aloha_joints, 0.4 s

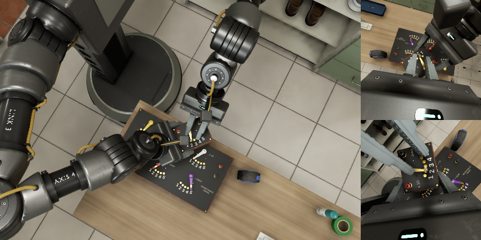R joints -51 120 39 133 -32 -5 -77, 464 -270 181, 35 45 -82, 78 -62 0, 80. L joints 91 -10 -77 79 -63 -5 -91, 484 -247 244, 7 -64 -77, -100 -5 -5, 21. Torso joints 732. Camera 499 -362 1054, -8 15 -98, 88 48 1
[1.588, -0.182, -1.336, 1.380, -1.103, -0.091, -1.588, 0.19, -0.886, 2.102, 0.672, 2.315, -0.554, -0.086, -1.346, 0.72, 0.732]

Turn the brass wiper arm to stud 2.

[1.607, -0.166, -1.318, 1.402, -1.124, -0.077, -1.570, 0.19, -0.884, 2.099, 0.673, 2.316, -0.554, -0.087, -1.346, 0.63, 0.732]
